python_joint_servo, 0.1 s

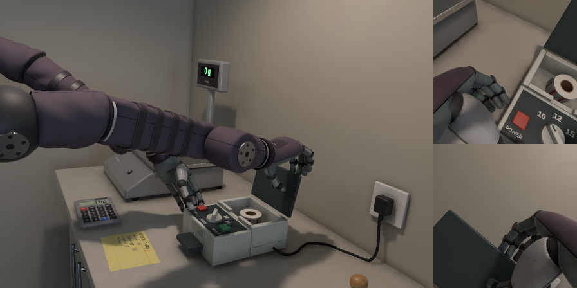R joints -4 61 7 49 -27 -2 -1, 959 -130 171, 61 17 -78, 75 21 63, 41, tips 15 12 139, 21 68 140, 4 68 140, -12 69 136, -27 72 121. L joints -19 49 -1 83 -47 28 116, 778 -10 73, 19 -62 -76, -62 -67 40, 62, tips 15 -3 140, 21 -80 141, 4 -80 141, -12 -81 136, -27 -84 121. Torso joints 528. Camera 402 -750 445, 48 84 -24, 87 -48 7
right.servo_j([-0.062, 1.061, 0.124, 0.862, -0.470, -0.030, -0.012])
right.gripper.move(0.041)
right.move_thumb(0.015, 0.012, 0.139)
right.move_index(0.021, 0.068, 0.140)
right.move_middle(0.004, 0.068, 0.140)
right.move_ring(-0.012, 0.069, 0.136)
right.move_little(-0.027, 0.072, 0.121)
left.servo_j([-0.334, 0.862, -0.018, 1.444, -0.827, 0.497, 2.029])
left.gripper.move(0.062)
left.move_thumb(0.015, -0.003, 0.140)
left.move_index(0.021, -0.080, 0.141)
left.move_middle(0.004, -0.080, 0.141)
left.move_ring(-0.012, -0.081, 0.136)
left.move_little(-0.027, -0.084, 0.121)
torso.move(0.528)

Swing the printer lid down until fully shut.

right.servo_j([-0.036, 1.090, 0.165, 0.850, -0.496, -0.049, -0.024])
right.move_thumb(0.015, 0.011, 0.139)
left.servo_j([-0.353, 0.889, -0.041, 1.437, -0.828, 0.470, 2.074])
left.gripper.move(0.056)
left.move_thumb(0.015, -0.009, 0.140)
left.move_index(0.021, -0.076, 0.141)
left.move_middle(0.004, -0.078, 0.141)
left.move_ring(-0.012, -0.080, 0.136)
left.move_little(-0.028, -0.083, 0.121)
